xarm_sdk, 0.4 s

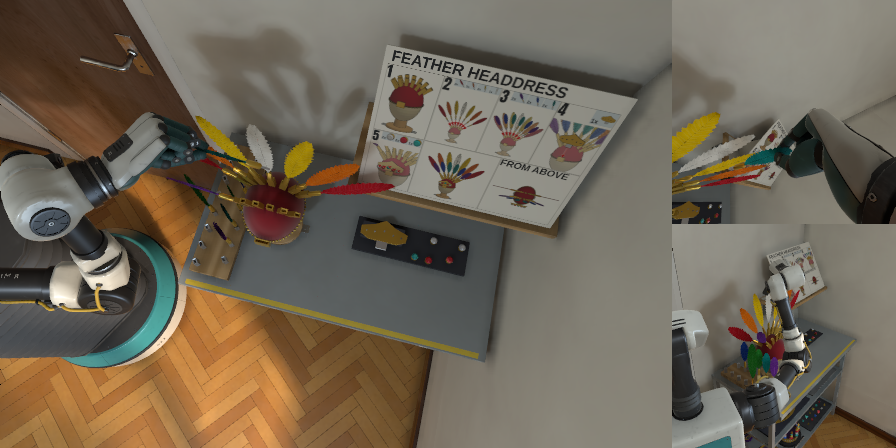R 524 -478 569, 60 -41 -69, 80 20 57, 0, tips 15 38 124, 17 51 125, 7 44 63, -10 42 56, -22 42 51. Base. Camera 431 -827 1171, 22 18 -96, 65 -76 1
arm.set_servo_cartesian([524.0, -478.2, 569.2, 140.5, 26.6, 84.1])
arm.set_gripper_position(0)
arm.move_thumb(15.1, 37.9, 123.7)
arm.move_index(16.7, 50.7, 125.4)
arm.move_middle(6.6, 44.4, 62.8)
arm.move_ring(-10.3, 41.8, 56.2)
arm.move_little(-21.8, 41.7, 51.2)
base.move(0.0, 0.0, 0.0)

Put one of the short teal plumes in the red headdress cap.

arm.set_servo_cartesian([514.7, -482.8, 506.8, 155.8, 21.9, 100.3])
arm.move_thumb(16.9, 48.5, 119.9)
arm.move_index(18.6, 40.0, 121.4)
arm.move_middle(6.6, 44.4, 62.7)
arm.move_ring(-10.5, 42.1, 56.1)
arm.move_little(-21.1, 40.9, 51.9)
